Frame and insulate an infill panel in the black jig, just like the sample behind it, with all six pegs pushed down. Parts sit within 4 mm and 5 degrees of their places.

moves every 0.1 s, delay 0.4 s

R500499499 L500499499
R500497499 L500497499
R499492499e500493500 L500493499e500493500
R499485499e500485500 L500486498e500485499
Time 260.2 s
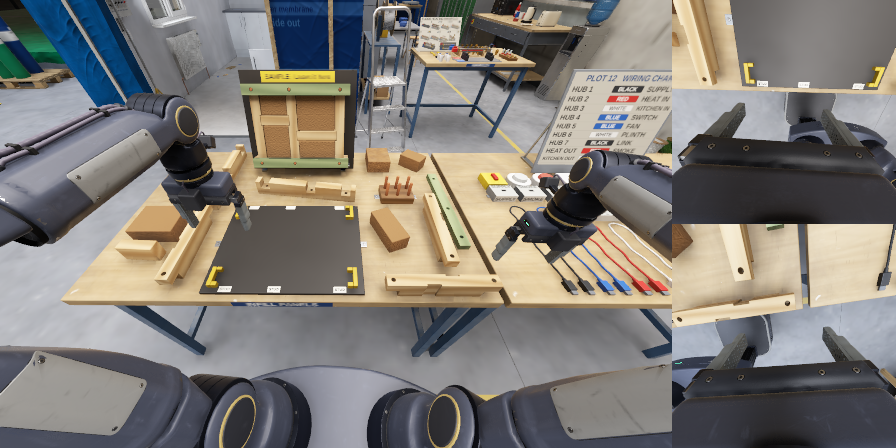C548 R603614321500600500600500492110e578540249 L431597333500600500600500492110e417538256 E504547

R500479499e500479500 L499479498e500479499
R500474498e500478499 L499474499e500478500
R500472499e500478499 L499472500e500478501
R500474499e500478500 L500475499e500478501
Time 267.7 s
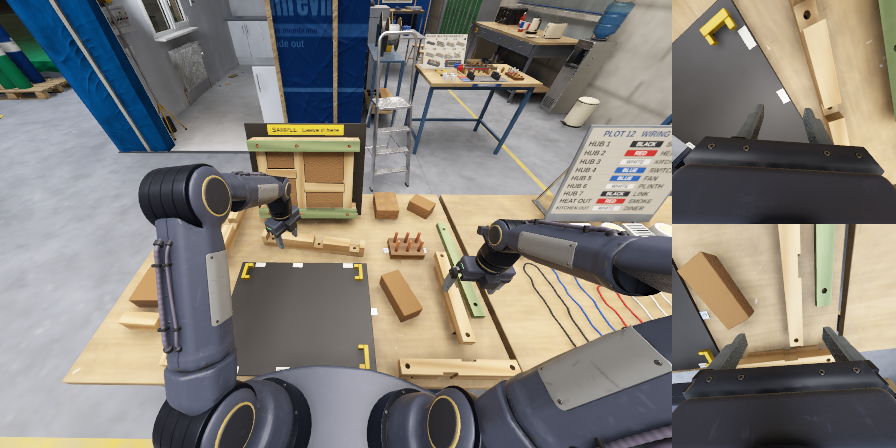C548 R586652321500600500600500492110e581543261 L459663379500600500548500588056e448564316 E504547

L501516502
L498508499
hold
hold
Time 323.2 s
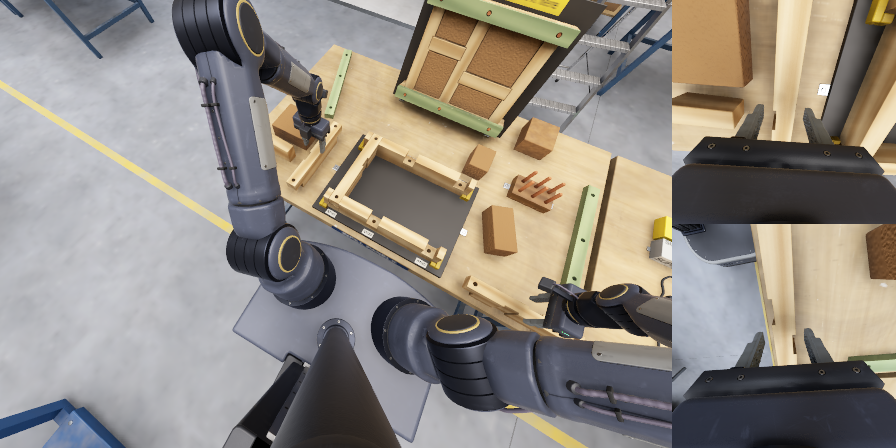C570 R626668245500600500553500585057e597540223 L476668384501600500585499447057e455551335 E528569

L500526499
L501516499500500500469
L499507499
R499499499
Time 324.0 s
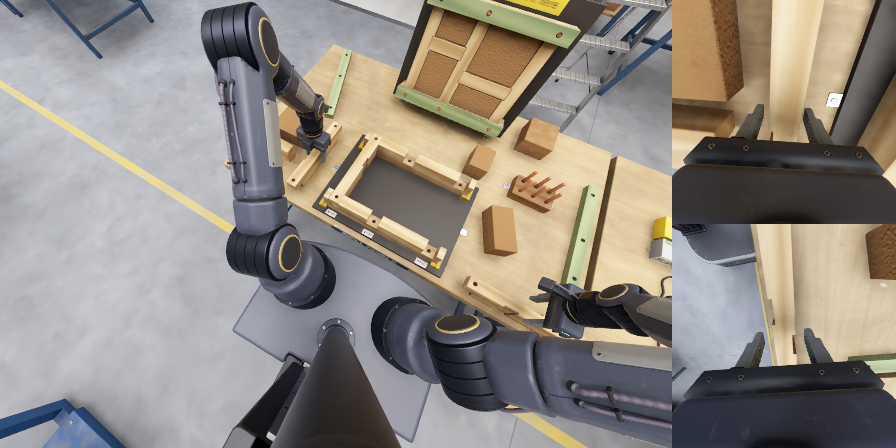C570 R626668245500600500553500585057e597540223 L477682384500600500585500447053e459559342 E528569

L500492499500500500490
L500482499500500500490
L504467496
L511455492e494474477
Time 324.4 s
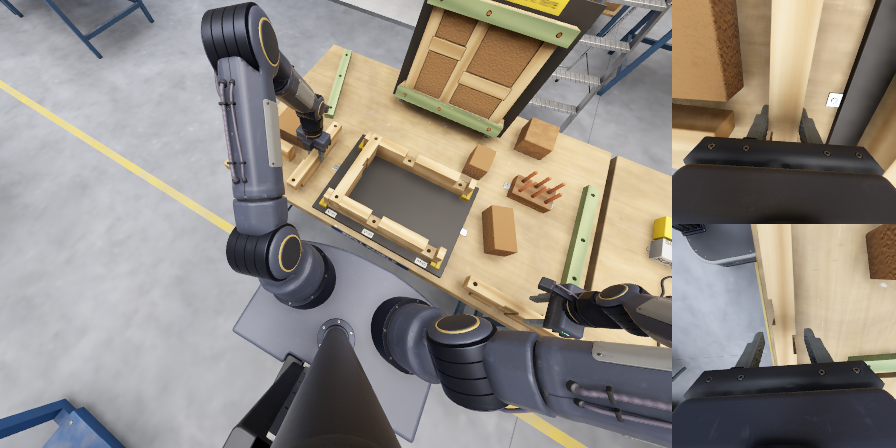C570 R626668245500600500553500585057e597540223 L477682384500600500585500447038e459559342 E528569

L526453485
L541458477
L552472470
L558483467
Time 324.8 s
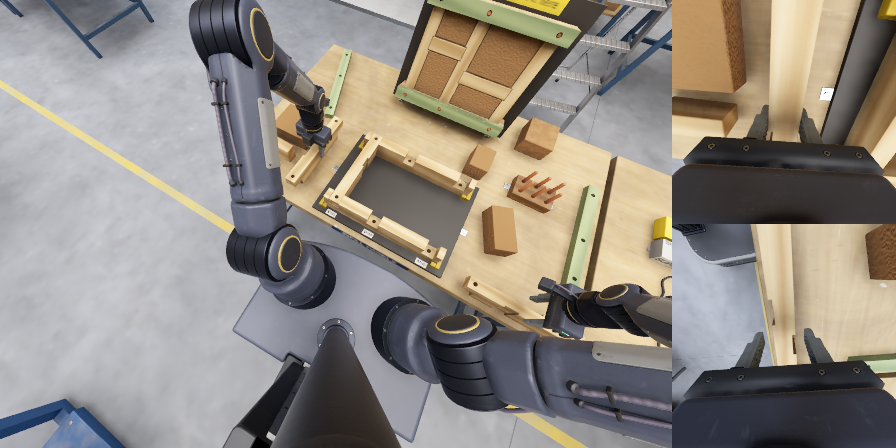C570 R626668245500600500553500585057e597540223 L478673383500600500585500447038e458555338 E528569

L557490467
L559492466
L559492466
L559492465
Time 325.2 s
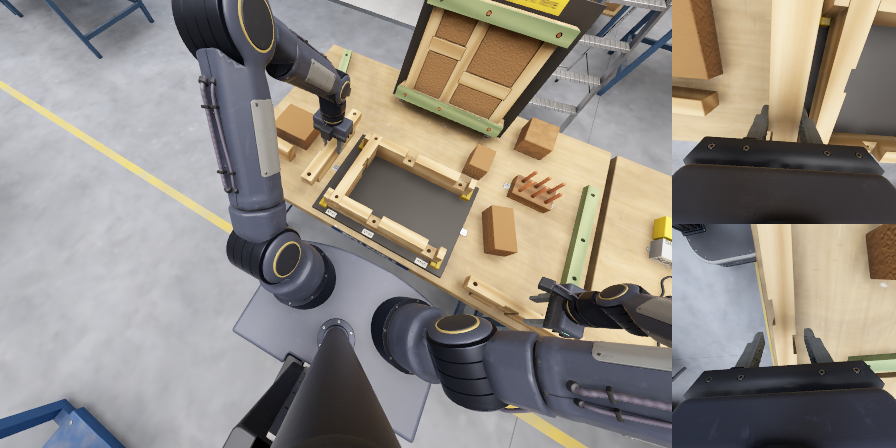C570 R626668245500600500553500585057e597540223 L499658371500600500585500448038e464544327 E528569

L560491465
L558492467
L559492466
L558492466
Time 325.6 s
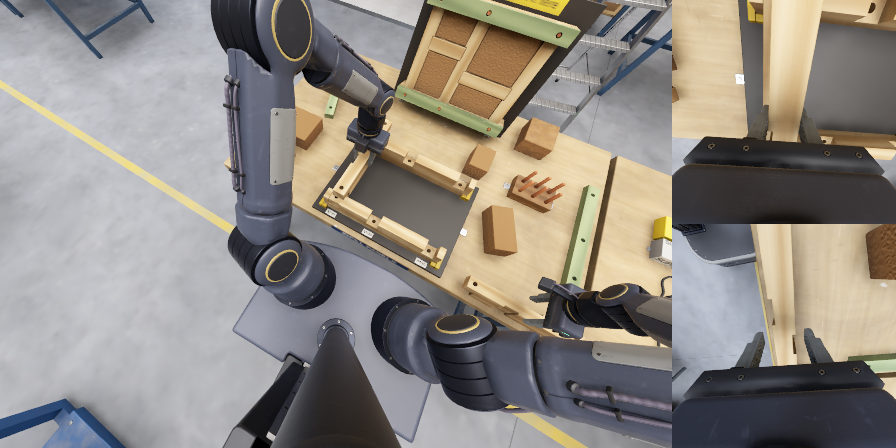C570 R626668245500600500553500585057e597540223 L524655356499600500585500448038e478543323 E528569

L557492467500501499500
L559492466
L559493466
L558494466
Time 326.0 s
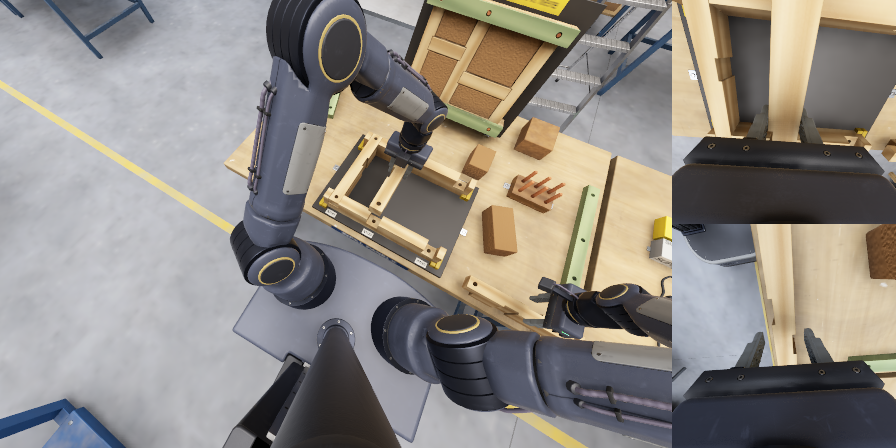C570 R626668245500600500553500585057e596540223 L548652342499600500585501448038e492544317 E528569

L552501470
L544507474
L527515484
L511518493
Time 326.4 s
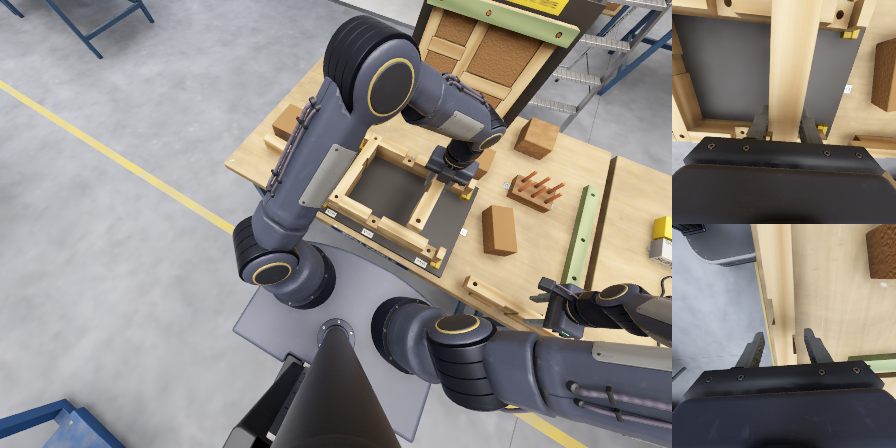C570 R626668245500600500553500585057e596540223 L573649328500600500585500447038e508551310 E528569

L501517499
L498514500
L498508500
hold
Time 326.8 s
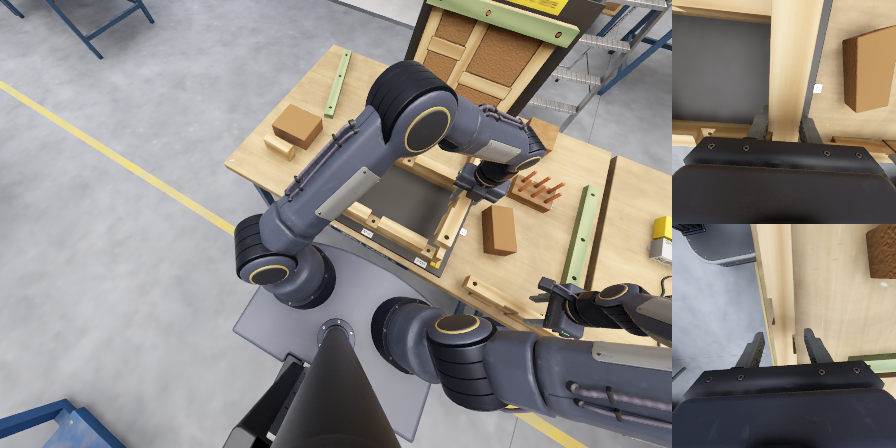C570 R626668246500600500553500585057e596540223 L586655320500600500585500447038e519559307 E528569

L499498500
hold
hold
hold
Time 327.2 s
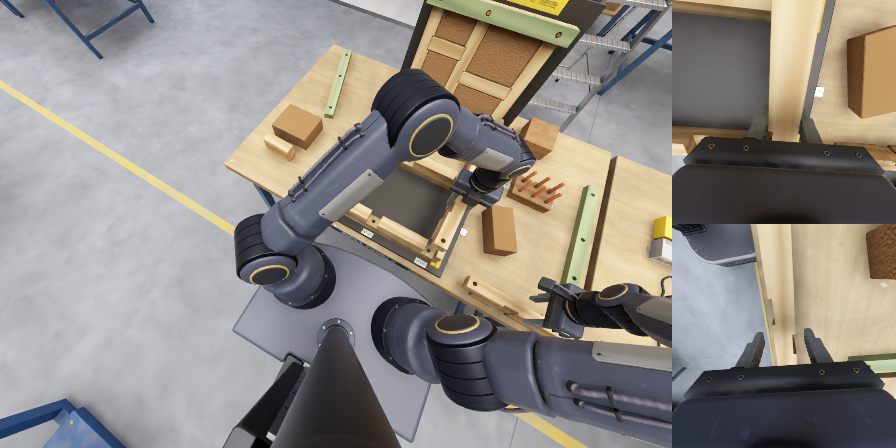C570 R626668246500600500553500585057e596540223 L586660321500600500585500447038e520560307 E528569

hold
hold
L498498499
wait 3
L498502500
L498507500500499500500
L498510500
L499510500
L498510499
L498510499499500501500
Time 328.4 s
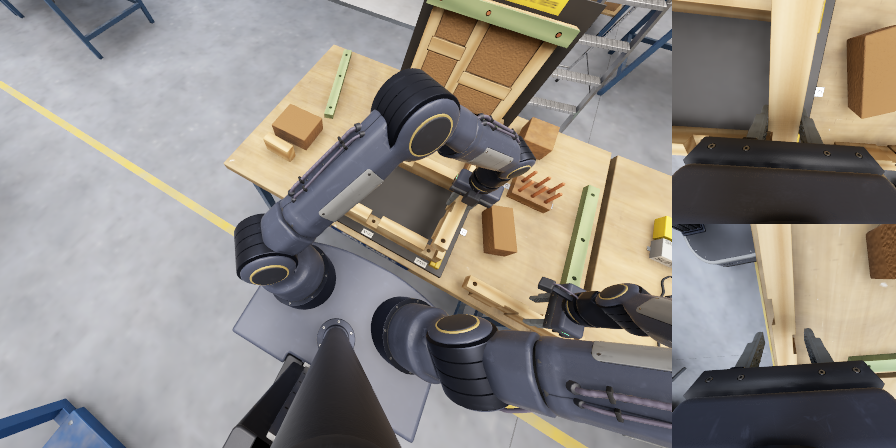C570 R626668246500600500553500585057e596540223 L586660320500600500585500447038e520560307 E528569

L498509499498500501500
L498509499498500501500
L498508499
L499507499
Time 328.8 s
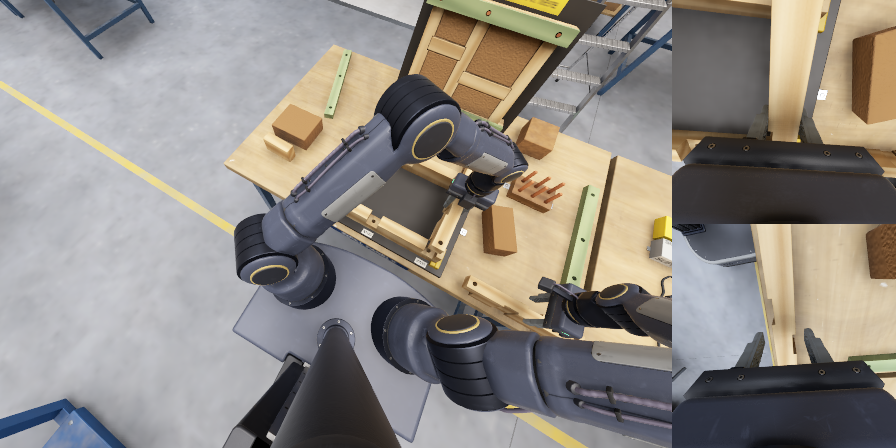C570 R626668246500600500553500585057e596540223 L586665320500600500585500448038e522563307 E528569

L500504501
L501502504
L500501503
L499501501502500499500
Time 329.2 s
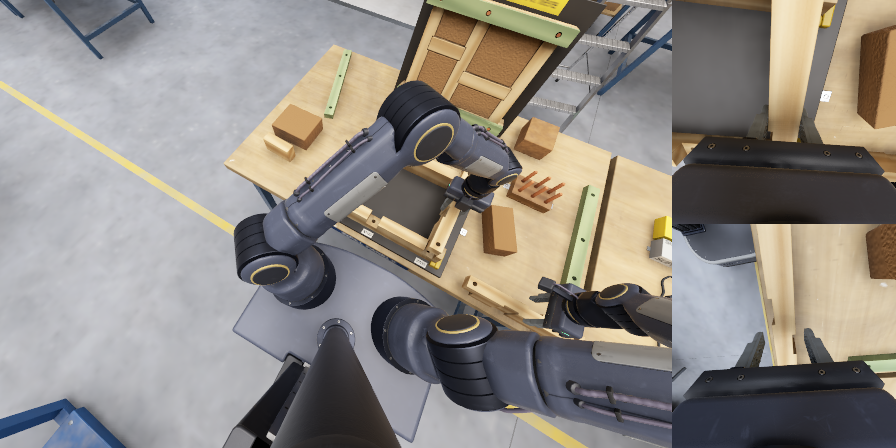C570 R626668246500600500553500585057e596540223 L586669320498600497585500448038e523566309 E528569

L499503500
L499505500502500499500
L498508499
L498510499
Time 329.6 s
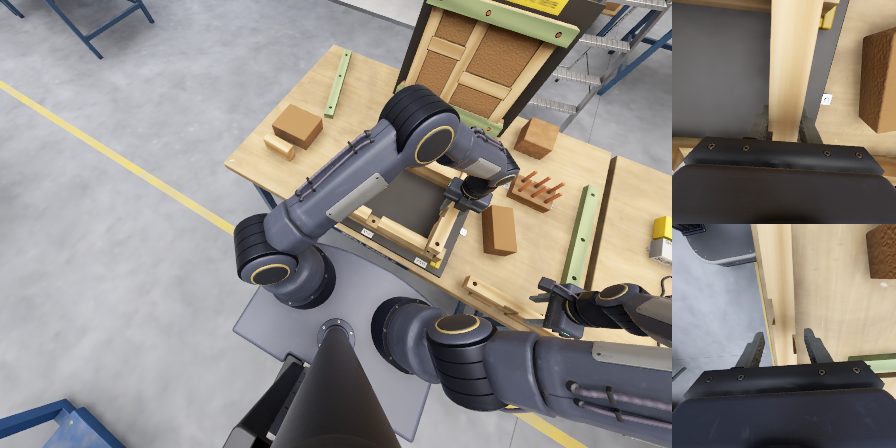C570 R626668246500600500553500585057e596540223 L586671321498600497585500448038e524568309 E528569

L498512499
L498511499
L498506499
hold
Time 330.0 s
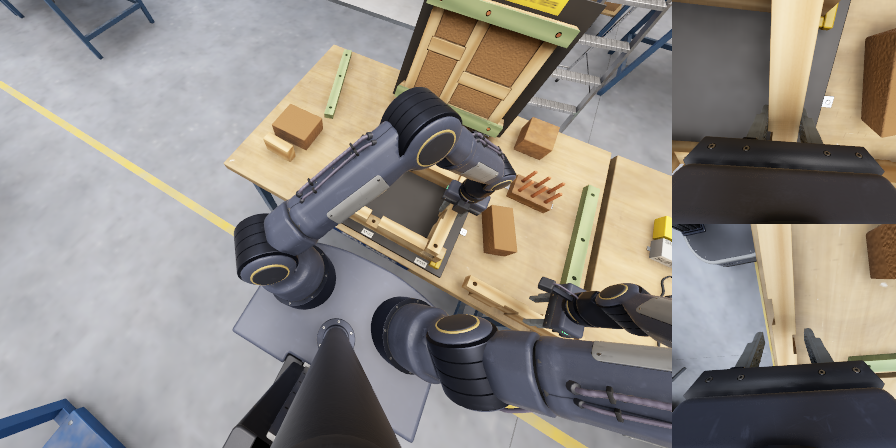C570 R626668246500600500553500585057e596540223 L586675321499600500585500447038e525569308 E528569

hold
hold
R499506500
R499515500
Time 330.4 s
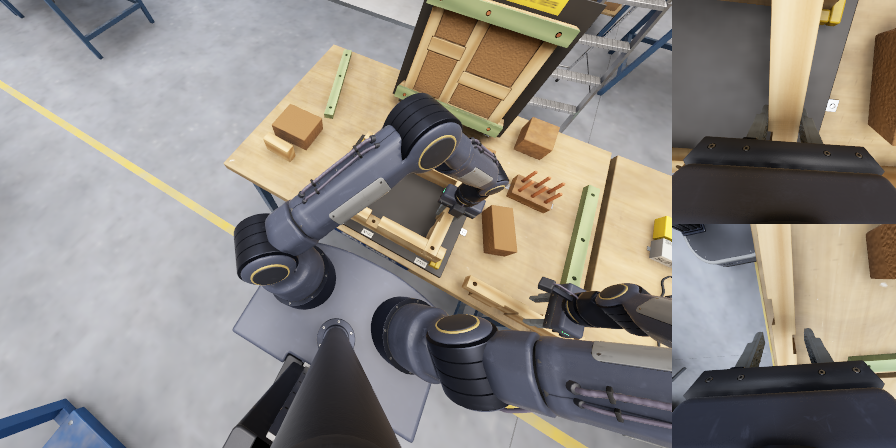C570 R626668246500600500553500585057e596540223 L586679321500600500585500447038e526571309 E528569

R499525500
R499529499
R498524499
R498515499501500500469 L499500500500500500513
R498507500
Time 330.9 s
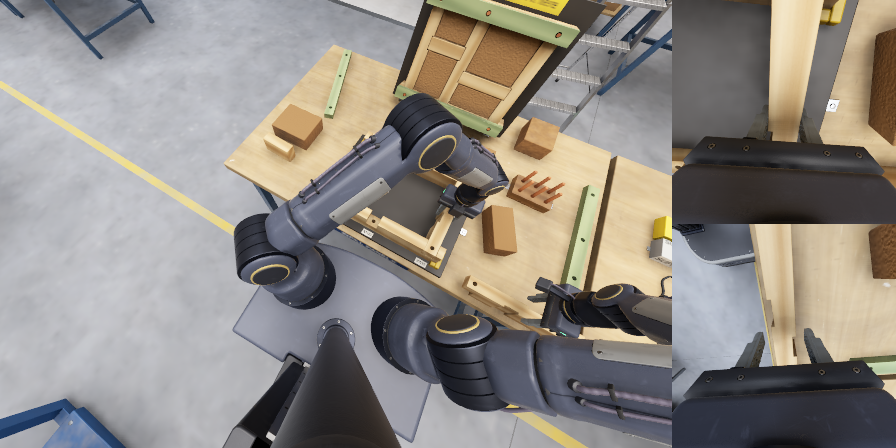C570 R626673246500600500553500585057e601544225 L586679321500600500585500447038e526571308 E528569

hold
hold
hold
L498499499
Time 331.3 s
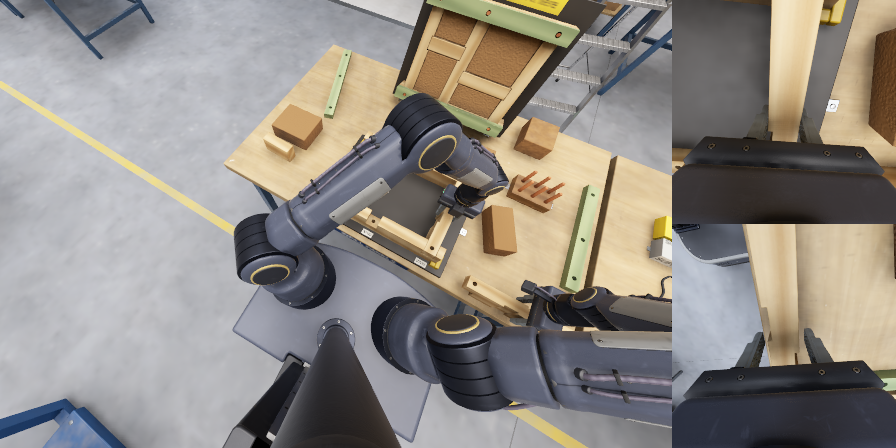C570 R626682245500600500553500585057e607549228 L586679321500600500585500447038e526571308 E528569

L498497499
L499491499
L499484500500500499506
L499477500
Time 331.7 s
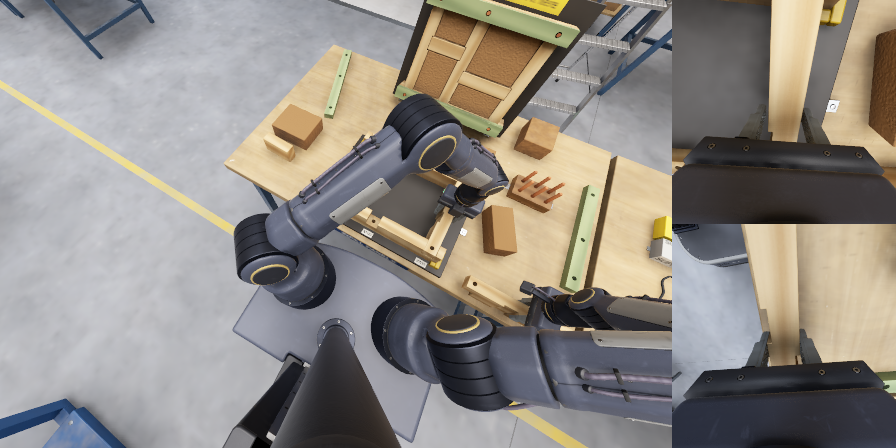C570 R626682246500600501553500585038e607549228 L586679321499600500585500447051e526571309 E528569

R499497500 L496472501500499500500
R499491500 L483471506500495501500
R498481501 L467474515500491500500
R494466504500502499500 L451481524500486500500
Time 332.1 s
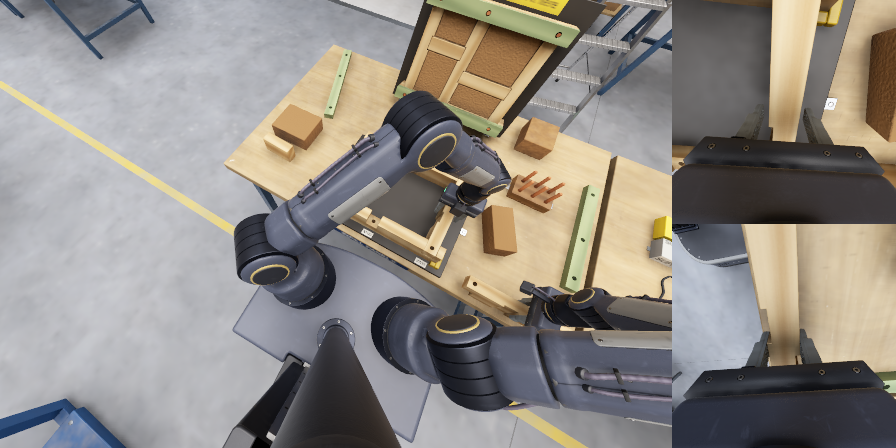C570 R626682245500600500553500585038e607549228 L586675321500600500585500447057e524567308 E528569

R489454511500505499500 L442490528500483500500
R479452525500511500500 L436495531500481500500
R468461537500517501500 L437497530500482500500
R461473547500521500500 L436498532500481500500
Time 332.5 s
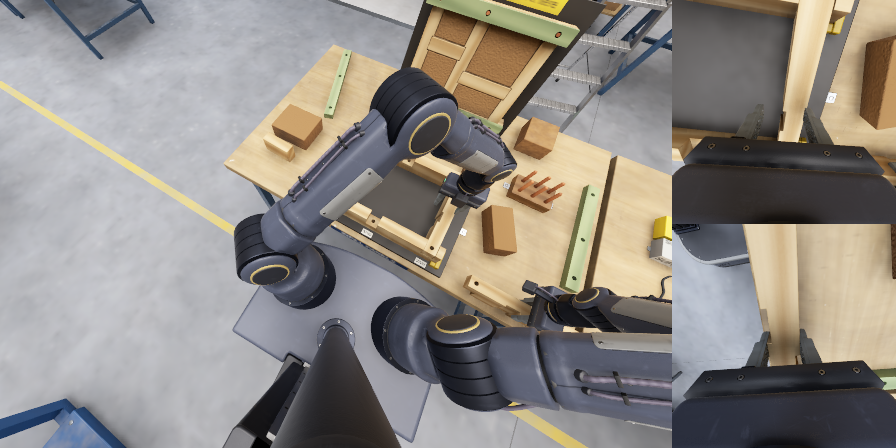C570 R625677246500600501553500585038e601544226 L577664325500600500589500455057e514556310 E528569

R458485550500522500500 L438498530500482500500e464487514
R455491553500524500500 L437498531500481501500
R454492554500524501500 L437498531500481501500
R454492553501524501500 L437498531500482500500
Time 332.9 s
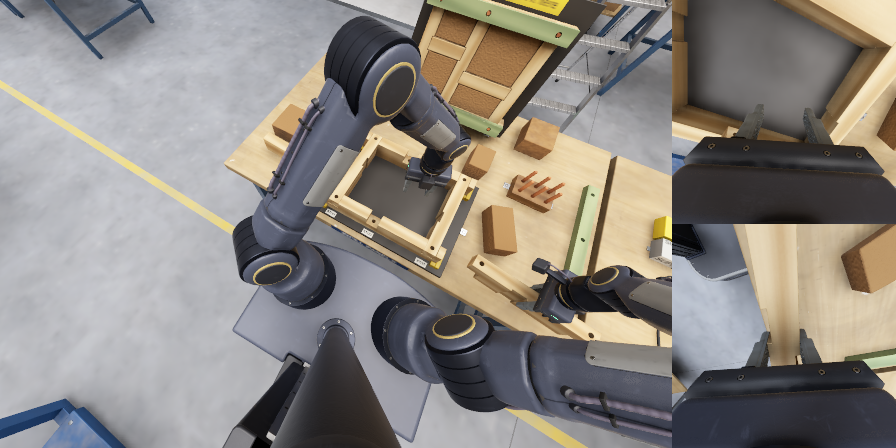C570 R616660258500600500568500573038e588535225 L552662338501600500598499480057e499547315 E528569

R456492552501524500500 L437498530500482500500
R455492552501524500500 L437498530500482500500
R455493554501524500500 L437498530500482500500
R456493553500524501500 L438498530500482501500
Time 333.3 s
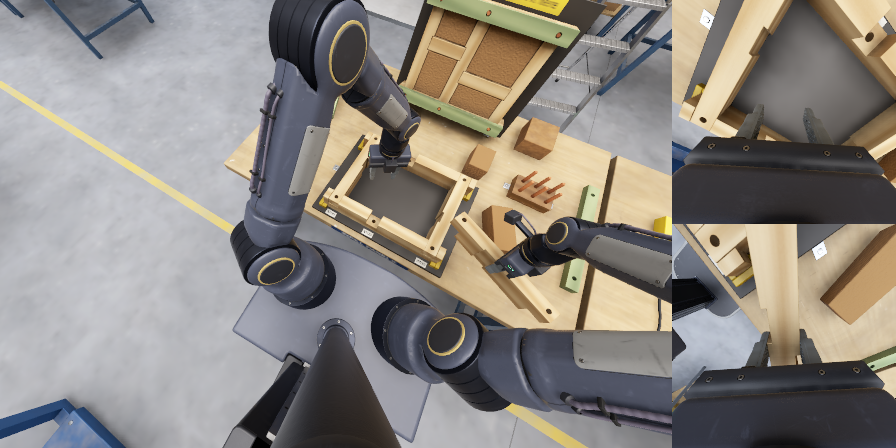C570 R598656280500600500589500546038e587535236 L526661352500600500600500508057e484543320 E528569

R455492554500525501500 L437498531500481501500
R456492553501524500500 L438498530500481500500
R455492553501524500500 L436498530500481500500
R455493552501524500500 L437498530500482500500
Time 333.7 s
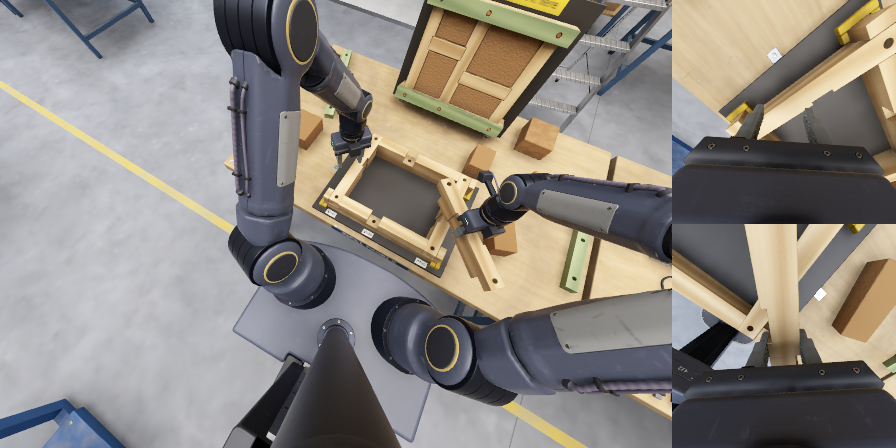C570 R582654300501600500599499517038e584536248 L503661363501600500595499531057e474542322 E528569

R457495552501524500500 L438498530501482501500
R461501548501522500500 L439499530501482501500
R467508540501518501500 L441502529500482500500
R479515525501511501500 L449509524500485500500
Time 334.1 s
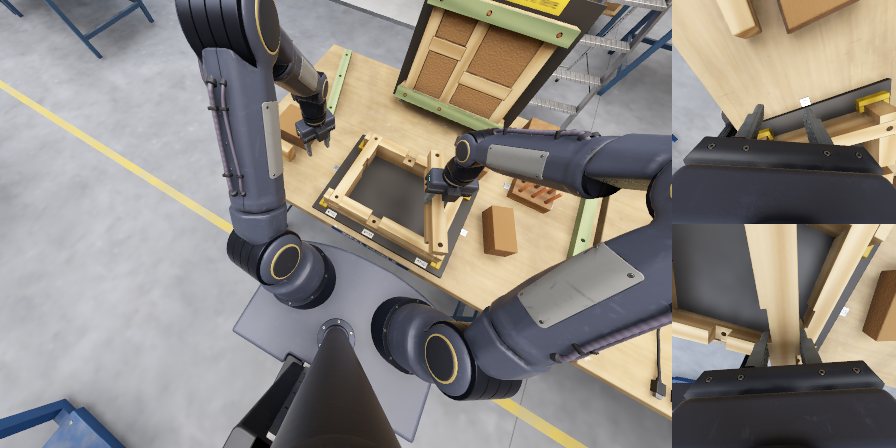C570 R561650325500600499597499477038e571540270 L474660378501600499581500558057e460544327 E528569

R492519510501505500500 L462516518500489500500
R500518501 L481517509501494501500
R502514498 L494514502501497501500
R502507498 L500508499
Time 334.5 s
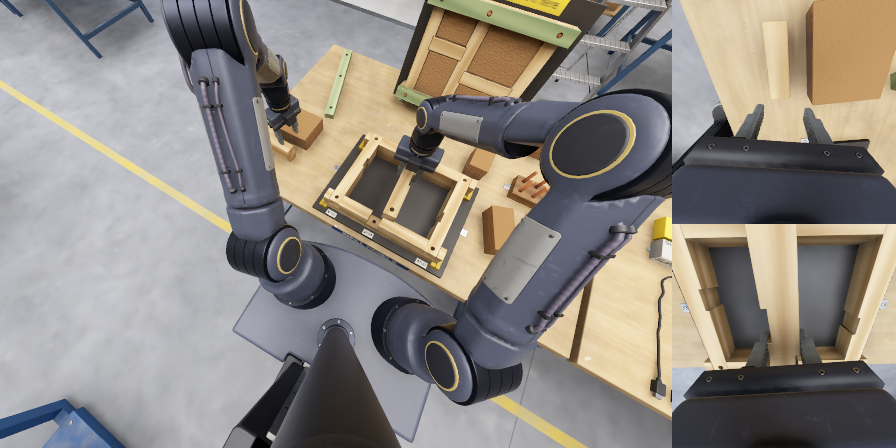C570 R546653344500600499586500449038e560548283 L449661391501600499563500578057e453551334 E528569

hold
hold
hold
hold
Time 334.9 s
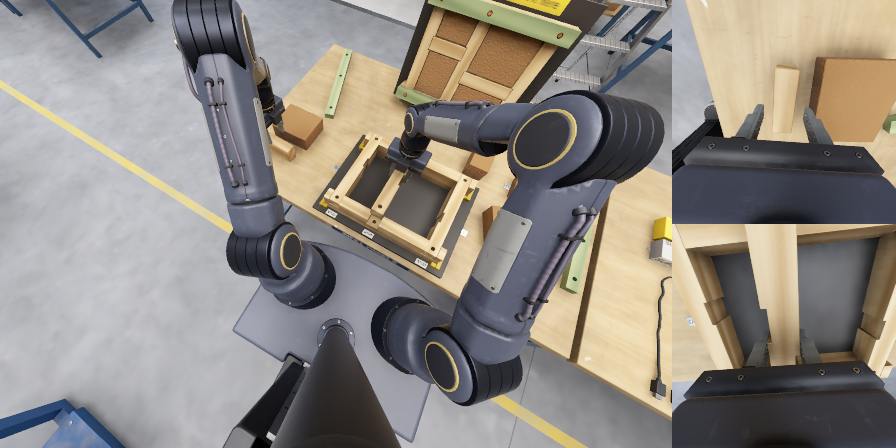C570 R545660346500600500585500447038e559551287 L441668395500600500556500583057e452556338 E528569

hold
hold
R501498498 L502498498
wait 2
L501499498
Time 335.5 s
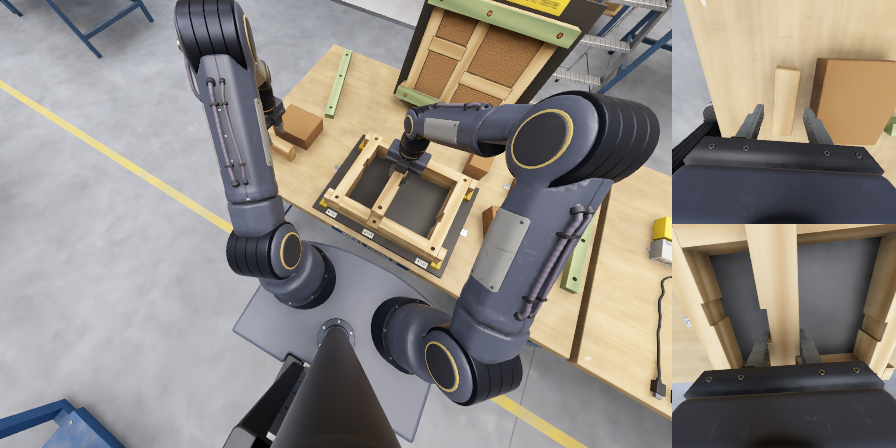C570 R545660346500600500585500447038e559551287 L441668395500600500557500582057e452556338 E528569

hold
hold
R500502498
R500506498501501500500
R501509498
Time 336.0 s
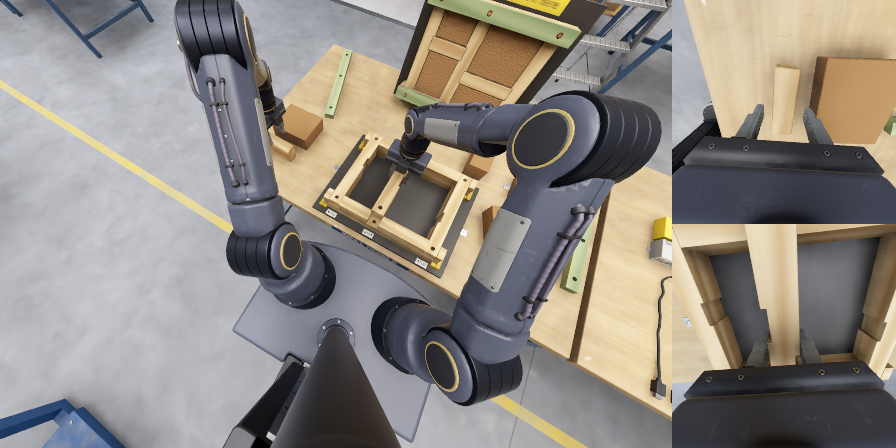C570 R545660346500600500585500447038e559551286 L442668395500600500557500582057e452555338 E528569

R500509498
R500510498
R500510497501500499500
R500510497502500499500
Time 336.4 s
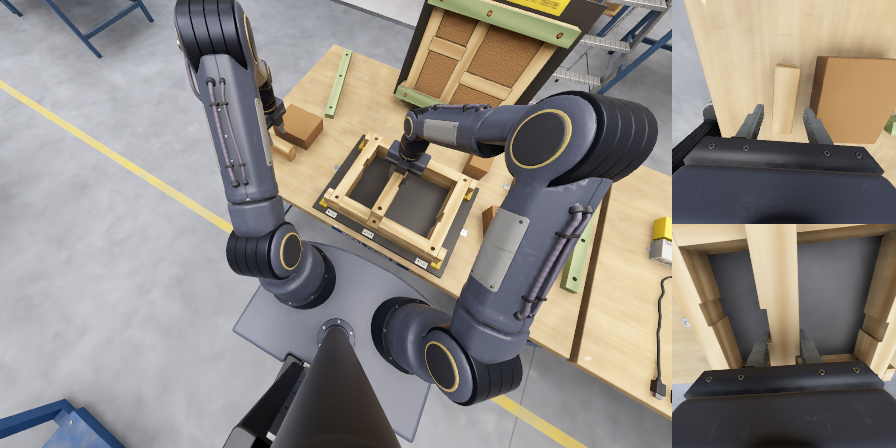C570 R545662345500600500585500447038e559551287 L442668395500600500557500582057e452555338 E528569

R499508497503500499500
R499508497
R500507498
R502505501
